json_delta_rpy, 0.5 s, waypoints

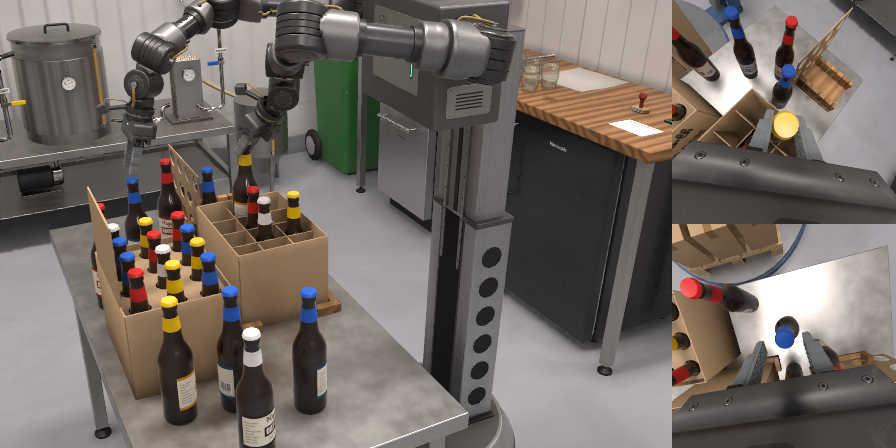R 711 -277 300, 26 1 -97, 4 -100 0, 50. L 455 -163 346, 33 -50 -80, -84 -54 -1, 28. Base. Camera 980 1502 988, -38 -81 -44, -91 42 0

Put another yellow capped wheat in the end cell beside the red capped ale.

{"right": {"position": {"x": -0.4, "y": 0.0, "z": 0.0}}, "left": {"position": {"x": 0.4, "y": 0.5, "z": -11.6}, "rotation": {"roll": -0.2, "pitch": 0.1, "yaw": 0.0}, "grip": 0.00}}
